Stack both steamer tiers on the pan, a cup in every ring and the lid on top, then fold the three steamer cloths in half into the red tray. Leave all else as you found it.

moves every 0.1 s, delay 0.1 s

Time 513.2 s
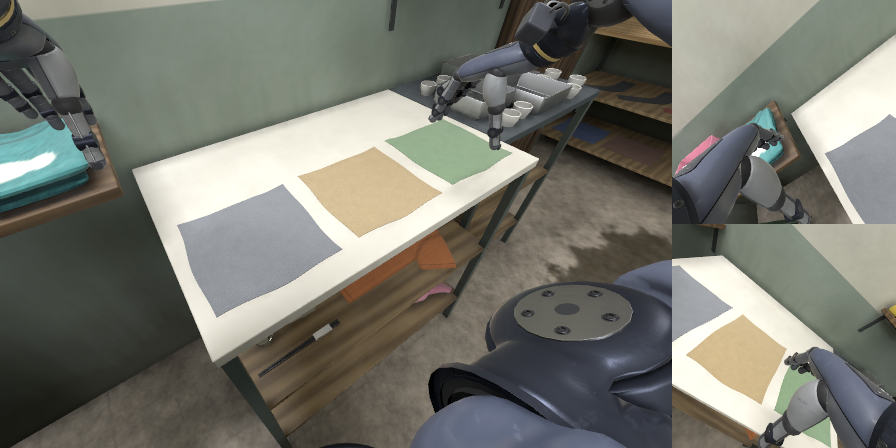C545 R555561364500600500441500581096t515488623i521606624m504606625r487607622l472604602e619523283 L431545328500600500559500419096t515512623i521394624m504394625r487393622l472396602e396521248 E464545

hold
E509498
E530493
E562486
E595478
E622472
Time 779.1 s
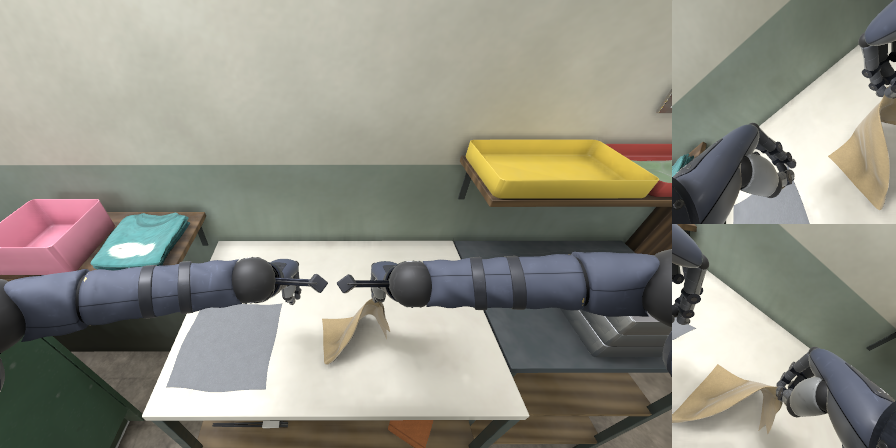C540 R525642351495600504497496600000t516548622i518559626m503547621r490543556l478542551e603570302 L478642353505600504491504401000t515461624i524450626m506449625r490460566l479461560e398578297 E500540

Lt501491497i498504498m500504498l500500499
Lt503479491i497510495m499510494r500500497l500500498
Lt504472486i496514493m499514492l501500497
Lt503480491i497510496m499510495r500500497l501499497
Lt501490496i498504498m500505498r500500497
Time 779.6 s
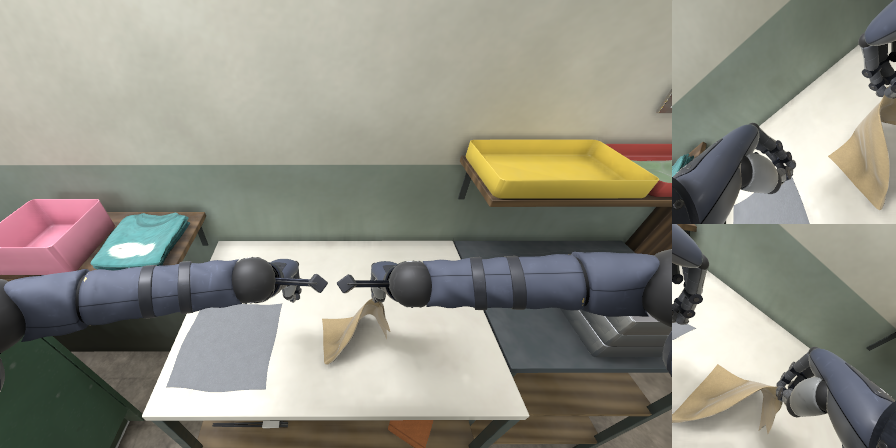C540 R525642351495600504497496600000t516548622i518559626m503547621r490543556l478542551e603570302 L478642353505600504491504401000t516454622i526452624m505453624r490460563l479461557e398578297 E500540

Lt499503500i498499500m501498501r500500497l501500498
Lt498504501i499501500r500500497l500500498
Lt498504500i499501500m499498501r500500497l500500498
Lm499498501r499499499l500499499
Ll500499500
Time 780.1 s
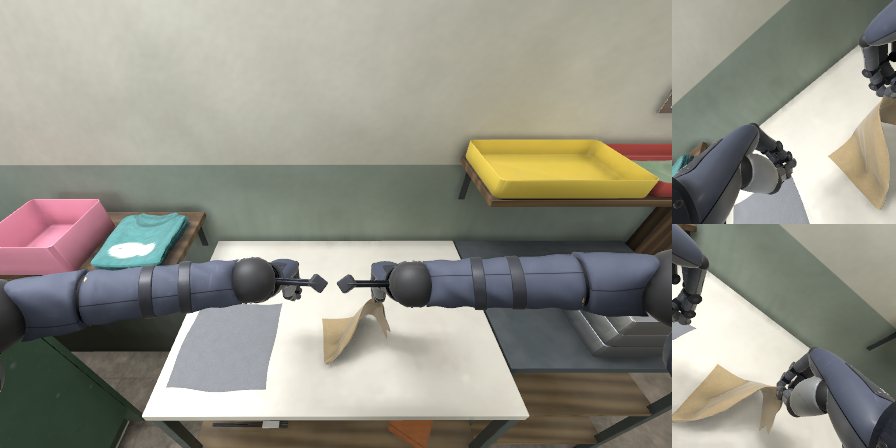C540 R525642351495600504497496600000t516548622i518559626m503547621r490543556l478542551e603570302 L478642353505600504491504401000t516455622i525450626m505453624r491460559l479460554e398578297 E500540

Lt499502500
Li501499500r500499501
Lt499502500m500497501
hold
Lt499502500m499497502
Li501498501m499496502
Lt499502500
Li501497501
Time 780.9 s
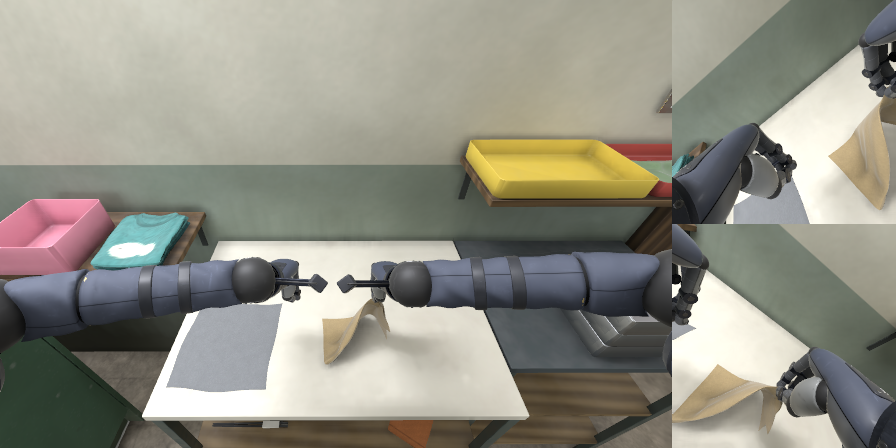C540 R525642351495600504497496600000t516548622i518559626m503547621r490543556l478542551e603570302 L478642353505600504491504401000t514458621i525450626m504449625r490458560l479459554e398578297 E500540

Ll500501501
Lt501493498i499503499m500504498r500500501
Lt503481492i497509495m500511494r500500499
Lt505472486i495514493m500515491r500500498l500499498
Lt503480490i496510495m502511494l501499498
Lt502492497i499506498m501504498r500499497l501499498
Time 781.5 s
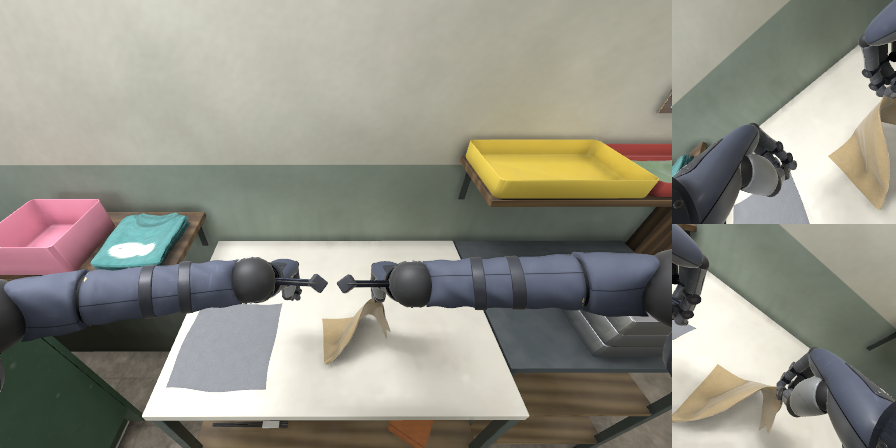C540 R525642351495600504497496600000t516548622i518559626m503547621r490543556l478542551e603570302 L478642353505600504491504401000t514450619i521450625m504453623r490458559l478460554e398578297 E500540

Lt500500499i503506498m499501500l500499498
Lt497509502i500499500m499497502r500499497
Li500498501
Lm500497502r500500501l501500501
Lr500501503l501501502
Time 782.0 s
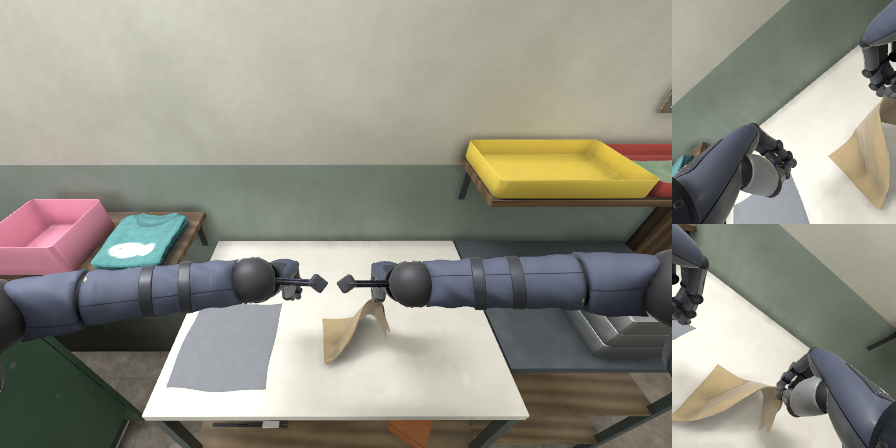C540 R525642351495600504497496600000t516548622i518559626m503547621r490543556l478542551e603570302 L478642353505600504491504401000t516453619i526448626m505453624r490457556l478458552e398578297 E500540

hold
Lr500501502l500501502
Lt499499500i499503499m500501499r500500502
Lt500486495i497509497m500507496
Lt502475488i495514494m499512492r500500499l500500499
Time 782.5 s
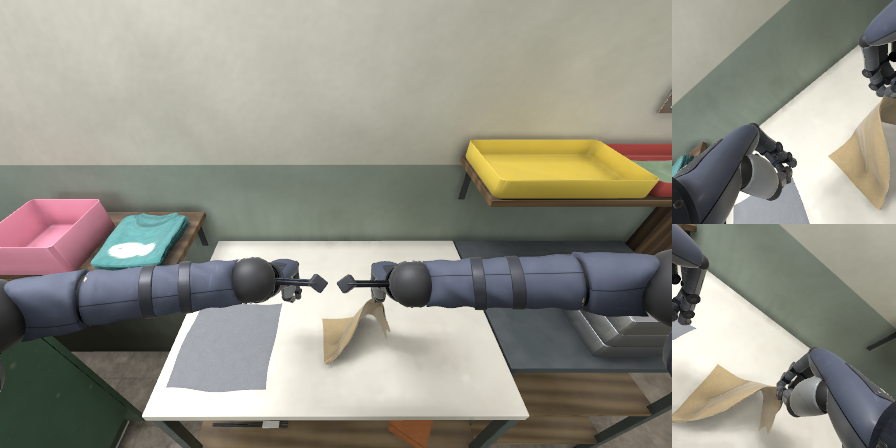C540 R525642351495600504497496600000t516548622i518559626m503547621r490543556l478542551e603570302 L478642353505600504491504401000t514456621i525451625m504451625r490458560l478460554e398578297 E500540

Lt502478489i496511495m499513492
R502501500502499500500 Lt501483491i497506497m498509494
R504502501503499500500 Lt498497497i498498499m496501498r500500502l501501502
R506504501505499500500 Lt498513501i500487502m498490501r500500504l500500504
R508505501507498500500 Lt499517504m502488504r500501504l500501503
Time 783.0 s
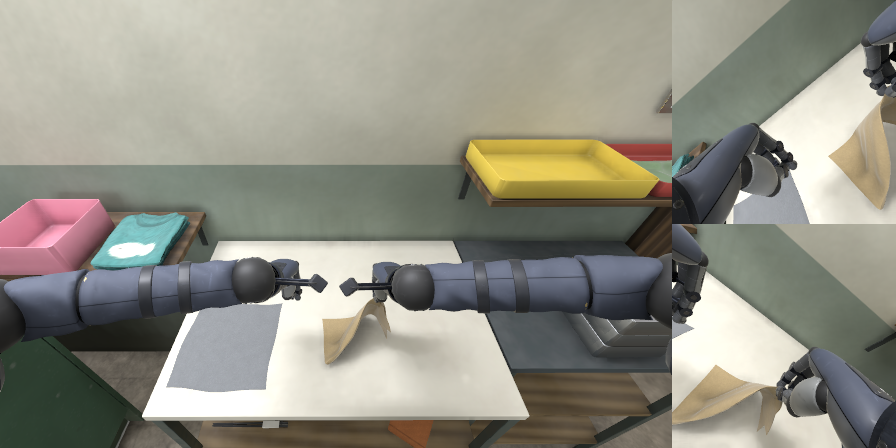C540 R527642352495600508495492600000t516548622i518559626m503547621r490543556l478542551e604571300 L478642353505600504491504401000t515451618i525450624m503451623r490459561l479460555e398578297 E500540

R510506501508498499500 Lt499522504i501487502m500485503r500500502
R511507501509498499500 Lt499511502m501492501r500500502l500500502
R511508502509498500500 Lt500511502i500490500m501489500
R511508502509498500500 Lt500503502i499496500m502496500r500501503l501500502
R511507502508498499500e508506492 Lt501507501i498492499m501492499r500500502
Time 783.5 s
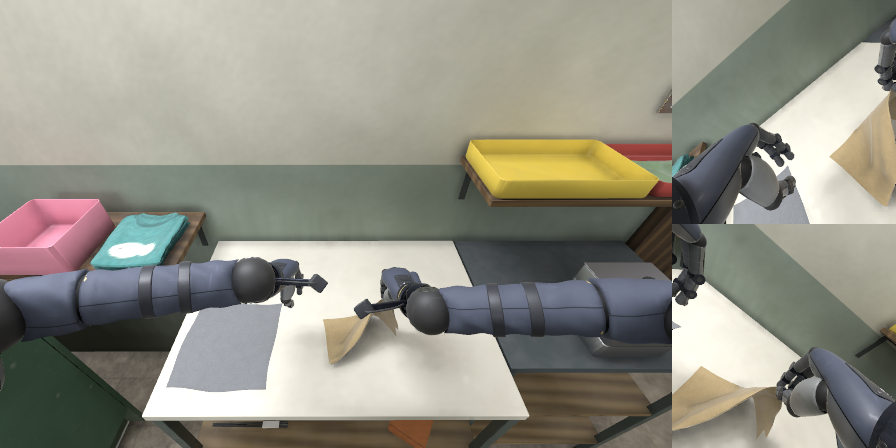C540 R532646353495597524491476597000t516548622i518559626m503547621r490543556l478542551e609576295 L478642353505600504491504401026t514474623i526433626m505433626r490459564l478460558e398578297 E500540

R510506501508498500500e506505493 Lt501501500i498498499m501498499r500501501
R508506501507498500500 Lt501506500i499493499m500493499r500500501l500500501
R507505501506499500500 Lt500503500i500497500m500497500
R506504501505499500500 Lt500506501i500494500m500495500
R505503500504499500500 Lt501503501i500497500
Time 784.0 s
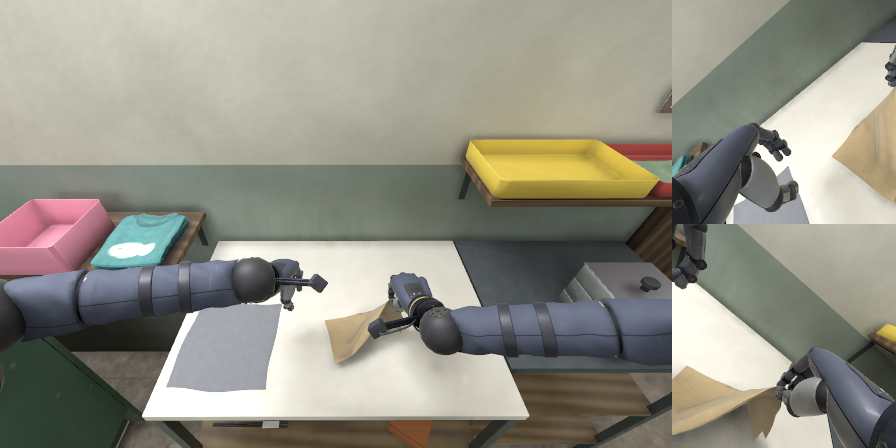C540 R537649355495593536488464593000t516548622i518559626m503547621r490543556l478542551e612579292 L478642353505600504491504401038t514480624i524427625m506427625r490460566l479461560e398578298 E500540

Lt501502501
hold
R500500500
hold
hold
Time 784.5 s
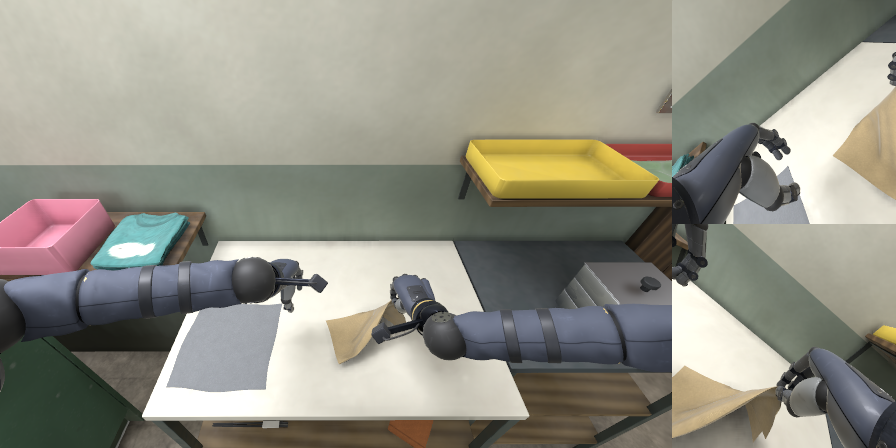C540 R538649355495593537488462592000t516548622i518559626m503547621r490543556l478542551e613579291 L478642353505600504491504401042t515482624i524425625m506425625r490460566l479461560e398578297 E500540

R501501498
R503503496
R504504494500501500500
R505504492
R506504491500502501500
R507505490500502501500
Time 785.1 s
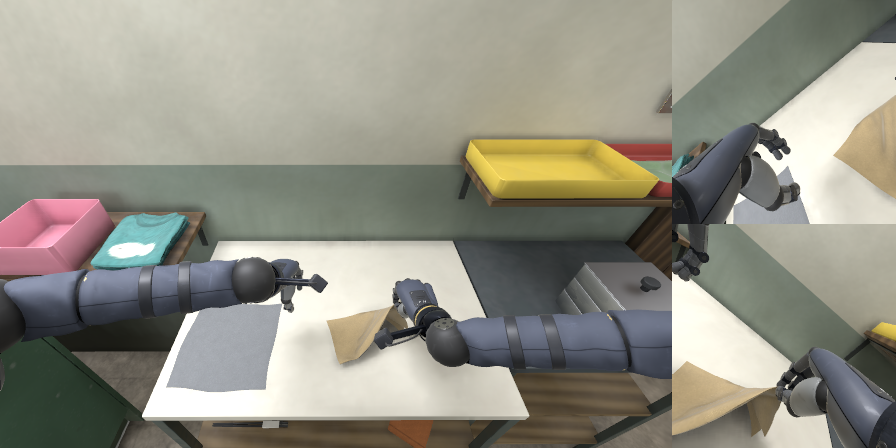C540 R540651352495593537489462592000t516548622i518559626m503547621r490543556l478542551e615581289 L478642353505600504491504401042t515482624i524425625m506425625r490460566l479461560e398578297 E500540

R507507489500502501500
R507507489500502501500
R507507489500502501500
R507507490500502501500
R507508489500502500500e502503496
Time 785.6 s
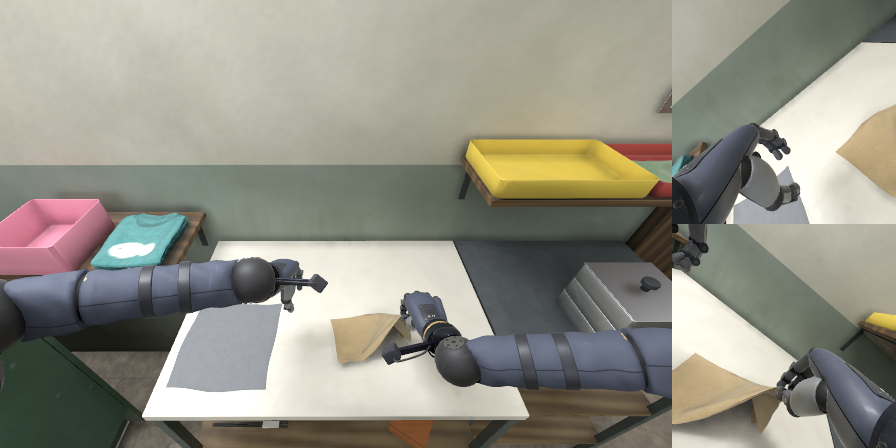C540 R543655346495593537494462592000t516548622i518559626m503546621r490543556l478542551e618583284 L478642353505600504491504401042t515482624i524425625m506425625r490460566l479461560e398578297 E500540

R506508489500503500500e502502497
R506507490500503501500
R506507491500502501500
R505507491500501501500
R505506492500502501500
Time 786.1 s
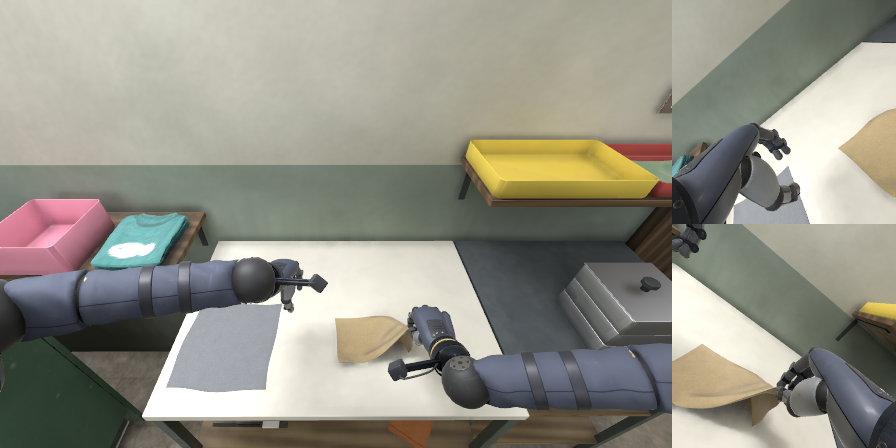C540 R547659341495592538498462593000t516548622i518559626m503546621r490543556l478542551e619585282 L478642353505600504491504401042t515482624i524425625m506425625r490460566l479461560e398578297 E500540

R504505493
R503504495500501500500
R503504496500501500500
R503504496500501501500
hold
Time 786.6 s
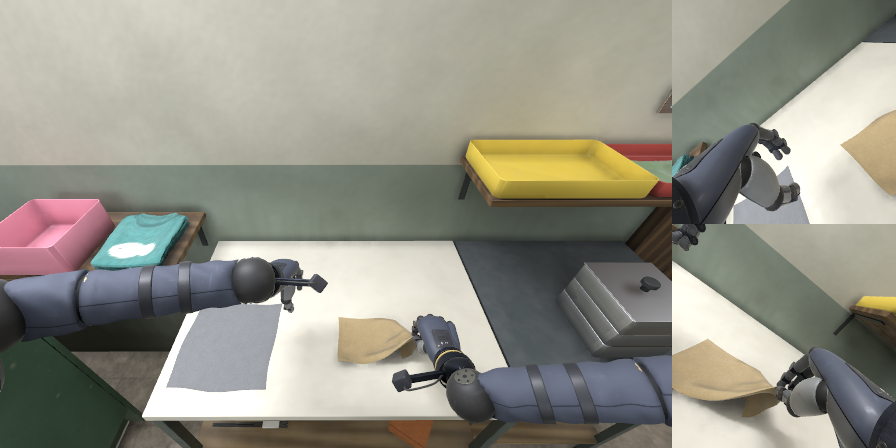C540 R549662337495592538501462593000t516548622i518559626m503546621r490543556l478542551e620587280 L478642353505600504491504401042t515482624i524425625m506425625r490460566l479461560e398578297 E500540

hold
hold
hold
R500500500498500500500 L503502497
R501499500497500499500 L507504494
R502499500496499499500 L511506491
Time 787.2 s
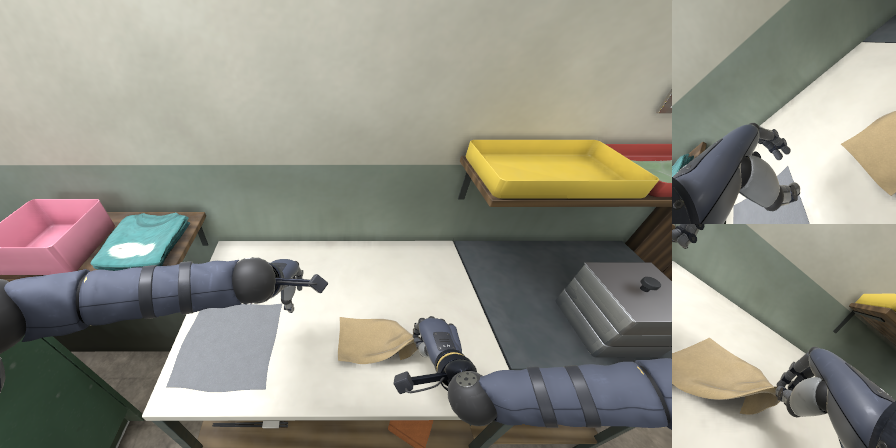C540 R549662337495593536501464593000t516548622i518559626m503546621r490543556l478542551e620586280 L479642352505600503491504401042t515482624i524425625m506425625r490460566l479461560e399579298 E500540

R502500500494498500500 L513508489501501500500
R502500501493498500500 L516511487502500500500
R502499501492498500500 L519513486t500499500i500501500m500501500e514511505
R503500501492498499500 L521516485501500500500e517512506
R503500501492498499500 L522518484501500500500t500498500e519516505
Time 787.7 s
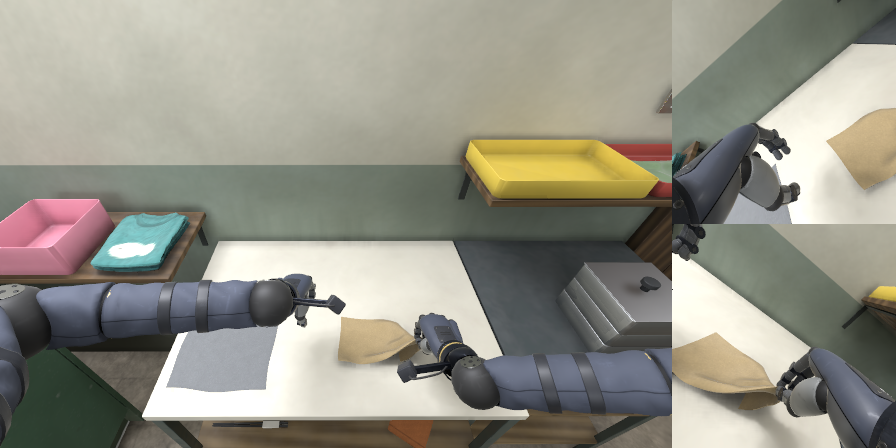C540 R550662337495597524498476597000t516548622i518559626m503546621r490543556l478542551e621582281 L488648345506600506490506401041t515481624i524425625m506425625r490460566l479461560e406585300 E500540

R503500501492497500500e501488505 L523520484501500500500t500499500e520518503
R502499500493497500500 L523520486501500500500e520518502
R502499500494498499500 L521521488e521517502
R501500500494498499500 L520521489i500501500
R500500500495498500500 L519520491
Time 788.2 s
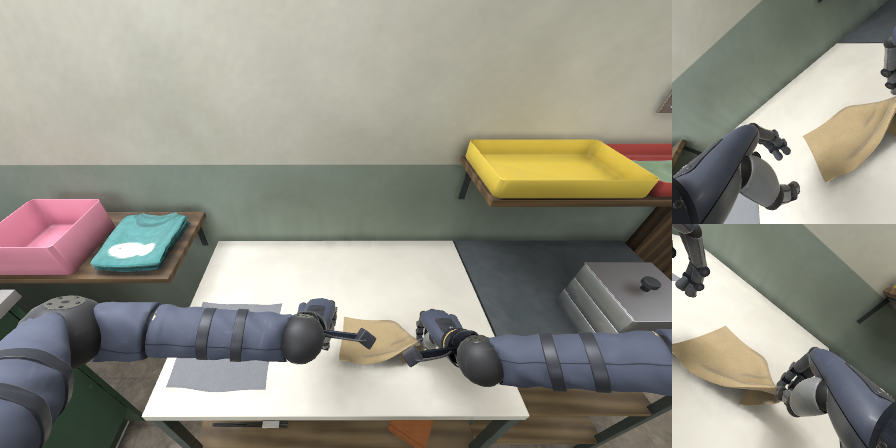C540 R552662337495599510493490599000t516548622i518559626m503546621r490543556l478542551e622576283 L501660337505600507490507401039t515480624i524426625m506426625r490460566l479461560e417594301 E500540

R501500500496498500500 L516520492t500499500
L514518494m500501500
R501500500498499500500 L512515495
R500500500498499500500 L509513496
R500500500499499500500 L507511497e510505499
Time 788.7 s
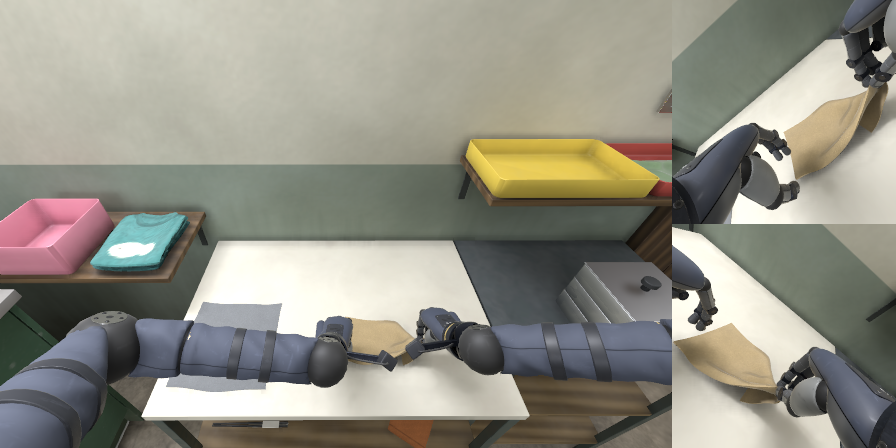C540 R552662336495600505491495599000t516548622i518559626m503546621r490543556l478542551e622574283 L508669334505600507490507401038t515479624i524427625m506427625r490460566l479461560e425601300 E500540

R500500500499499500500 L506508498e508502500
L504506499
L502504499
hold
hold
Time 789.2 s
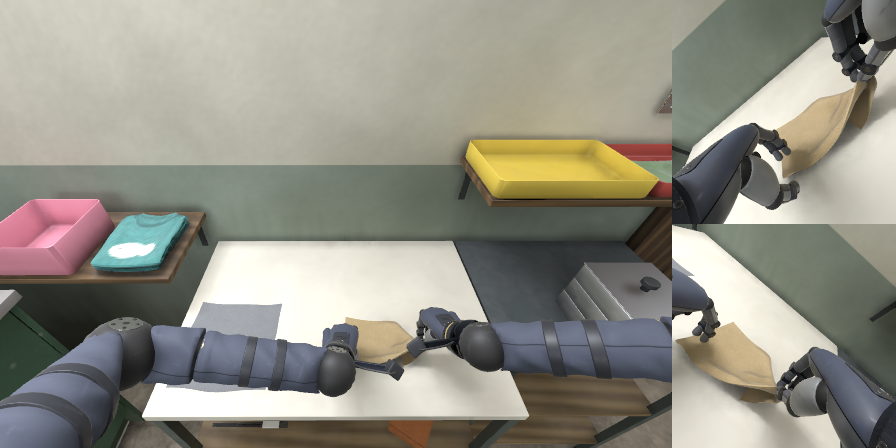C540 R552663336495600503490496599000t516548622i518559626m503546621r490543556l478542551e622574283 L510673333505600507490507401038t515479624i524427625m506427625r490460566l479461560e428602300 E500540

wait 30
L503503500
L506507500
L505509500
L501509500
L500507500
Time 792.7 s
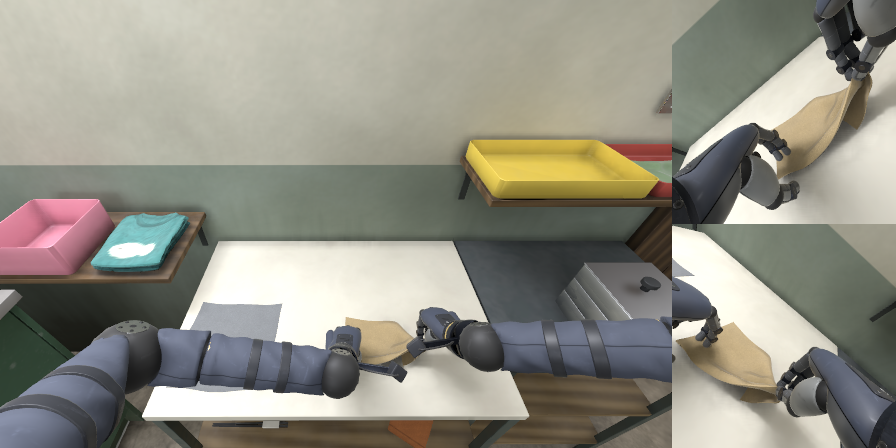C540 R552663336495600503490496599000t516548622i518559626m503546621r490543556l478542551e622574283 L512676333505600507490507401038t515479624i524427625m506427625r490460566l479461560e430604299 E500540

L500506500
L500505500
L500503500
hold
hold
